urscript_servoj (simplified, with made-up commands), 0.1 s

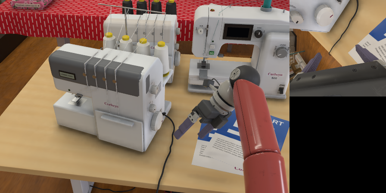R joints 35 11 -3 65 37 105 -26, 474 -157 838, 31 49 -81, 3 -86 -51, 110. Torso joints 100. Camera -8 346 1480, 66 -47 -59, -59 -81 -2
servoj([0.6164, 0.1916, -0.0564, 1.1347, 0.6513, 1.8304, -0.4508])
rq_move(0)
set_torso([0.100])

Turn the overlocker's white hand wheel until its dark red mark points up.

servoj([0.6751, 0.2292, -0.0616, 1.1265, 0.8162, 1.8293, -0.4628])
